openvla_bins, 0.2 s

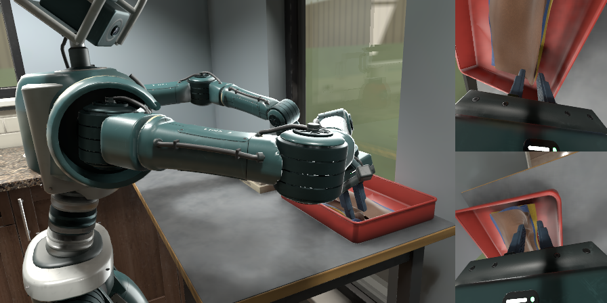R 285 129 803, 34 87 37, -85 45 -27, 25. L 212 87 966, 35 86 37, -84 47 -27, 25. Base. Camera 406, -6 -96 -27

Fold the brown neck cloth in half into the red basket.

125 113 122 126 128 129 69 125 113 123 126 128 130 69 128 128 128
